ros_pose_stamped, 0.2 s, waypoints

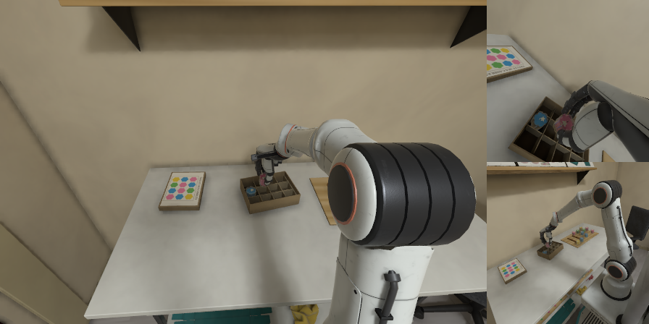R 695 33 122, 4 2 -100, 98 21 4, 37, tips 22 37 177, 34 95 178, 9 97 178, -14 61 79, -31 60 72. Base. Camera 29 152 699, 80 -4 -60, -5 -100 0
pose: {position: {x: 0.6952, y: 0.0332, z: 0.1218}, orientation: {x: 0.628, y: 0.778, z: 0.019, w: 0.012}}
gripper: {position: 0.0370}
thumb: {thumb_x: 0.0215, thumb_y: 0.0373, thumb_z: 0.1769}
index: {index_x: 0.0336, index_y: 0.0947, index_z: 0.1779}
middle: {middle_x: 0.0090, middle_y: 0.0967, middle_z: 0.1777}
ring: {ring_x: -0.0141, ring_y: 0.0612, ring_z: 0.0794}
little: {little_x: -0.0313, little_y: 0.0596, little_z: 0.0720}
base: {forward: 0.0000, left: 0.0000, turn_left: 0.000}

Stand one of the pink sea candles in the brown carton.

pose: {position: {x: 0.6952, y: 0.0332, z: 0.0918}, orientation: {x: 0.626, y: 0.779, z: 0.019, w: 0.014}}
gripper: {position: 0.0221}
thumb: {thumb_x: 0.0205, thumb_y: 0.0421, thumb_z: 0.1757}
index: {index_x: 0.0336, index_y: 0.0917, index_z: 0.1769}
middle: {middle_x: 0.0090, middle_y: 0.0948, middle_z: 0.1768}
ring: {ring_x: -0.0141, ring_y: 0.0612, ring_z: 0.0804}
little: {little_x: -0.0304, little_y: 0.0587, little_z: 0.0727}
base: {forward: -0.0002, left: -0.0002, turn_left: 0.000}
